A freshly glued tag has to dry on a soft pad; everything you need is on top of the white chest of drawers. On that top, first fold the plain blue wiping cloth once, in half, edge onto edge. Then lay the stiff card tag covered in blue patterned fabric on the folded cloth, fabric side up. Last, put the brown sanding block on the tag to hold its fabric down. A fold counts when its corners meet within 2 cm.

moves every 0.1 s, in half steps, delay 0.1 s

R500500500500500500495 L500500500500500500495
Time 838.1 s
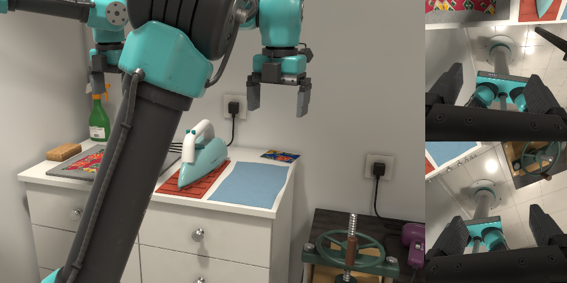C518 R532551455500600500586500449094 L438554506501600500586499448094

R501508504502494502500 L508508498500494500500
R502518512507484503491 L520518498500484500489
R506534521511470504500 L536534497500470500500
R506548529515458505490 L552548494500456500490
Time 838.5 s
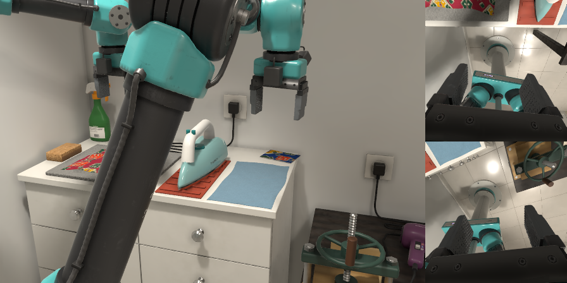C518 R532554457498600504590503457080 L441557506501600500590499456080

R506554531517452505500 L560556492500450500500
R508554531518450507490 L562556492500448500489
R507554533518450507500 L562556492500448500500
R507554533518450507490 L562556492500450500490
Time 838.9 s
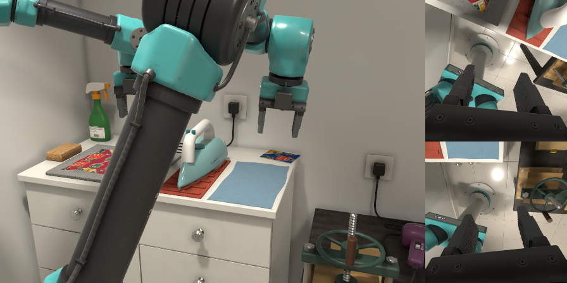C518 R534566464490598514599511493061 L454569504500600500600500493061

R505554534518450507500 L562556492502448500500
R506556531518450507490 L562556494502448500490
R506554529520450506500 L560556494500448498500
R506554531520450506490 L562556492500448498490
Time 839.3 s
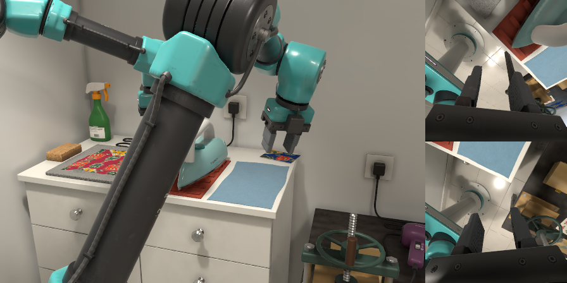C518 R535578471478595522594514532042 L467582503500600500595500532042

R506556531518450507500 L562556492500448500500
R506556529518450507496 L562556492500448500495
R506554529518450507500 L562556494502448500500
R506554529518450507500 L564554491502448500500
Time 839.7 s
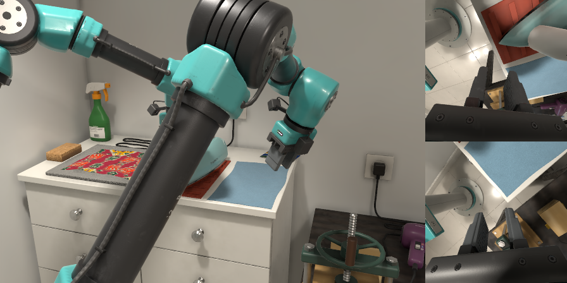C518 R536590478465590524574512566030 L481594501500600500575500567028

R506556527518450507500 L564554491500448498500
R505554525518450507497 L564550491500450498500
R505550524515456505500 L558546492500456500500
R504538518513468503500 L542534494500466500497
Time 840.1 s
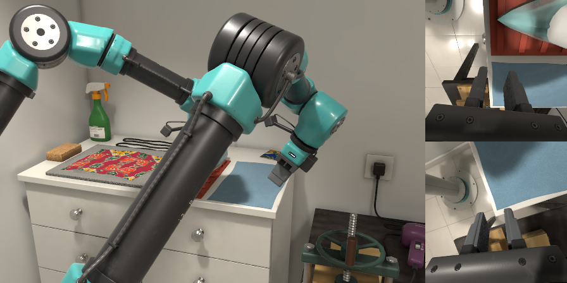C518 R538602484452585519543504590027 L495606499500600500544500590028

R502520510509480502500 L524518497500480500500
R500508502
hold
hold
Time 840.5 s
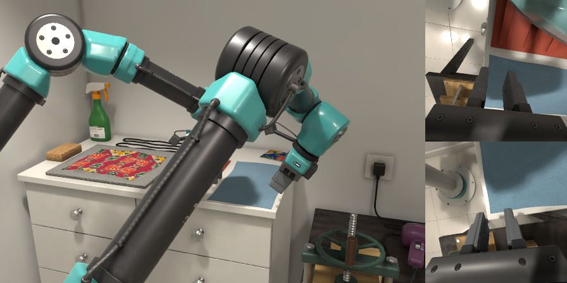C518 R538606486448584517532500595027 L499609498500600500532500595025

hold
L500500500
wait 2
R487516505 L500516502500498500500
R473532510 L503532504500494500500
R469538510 L503540504500494500500
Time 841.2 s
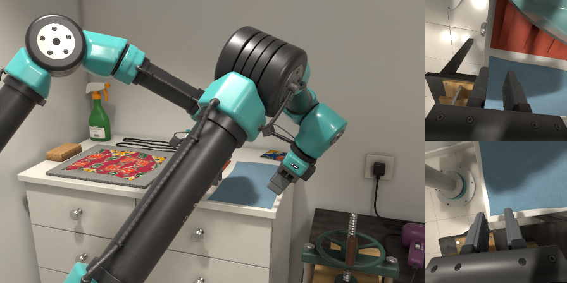C518 R536609486448584518532500595027 L499612498500600500531500595025

R471536508 L502536502500494500500
R477534507 L502532502
R486528503 L502528500
R496522501 L500524500
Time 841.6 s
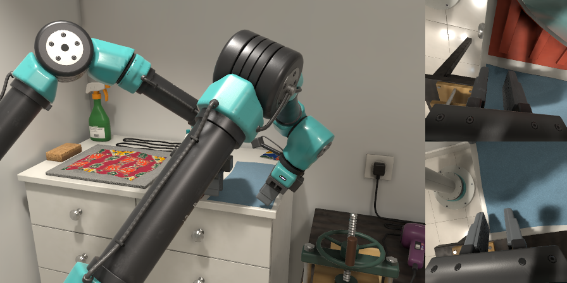C518 R530616488448584518532500595027 L500619499500600500528500596025

R498520500 L500520500
R500514500 L500512500
hold
hold
R498510500498500500490 L502506500500500500490
